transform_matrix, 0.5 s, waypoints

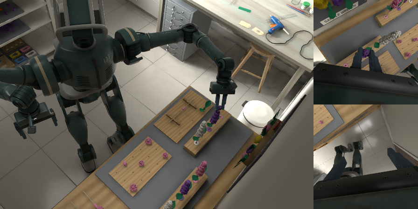R 313 -314 385, 0 0 -100, 0 -100 0, 110. L 519 460 275, 47 -25 -85, -48 -88 0, 18. Base. Camera 980 -279 1369, -46 35 -82, 51 85 8
right matrix: 1.000 -0.001 0.001 0.313 -0.001 -1.000 0.000 -0.314 0.001 0.000 -1.000 0.385; gripper: 0.110
left matrix: 0.744 -0.476 0.470 0.519 -0.402 -0.880 -0.254 0.460 0.534 0.000 -0.845 0.275; gripper: 0.018
base: 0.000 0.000 0.000

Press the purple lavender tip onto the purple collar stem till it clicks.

right matrix: 1.000 -0.001 0.000 0.313 -0.001 -1.000 0.000 -0.314 0.000 0.000 -1.000 0.385
left matrix: 0.747 -0.468 0.471 0.518 -0.396 -0.883 -0.251 0.460 0.534 0.001 -0.846 0.264; gripper: 0.012
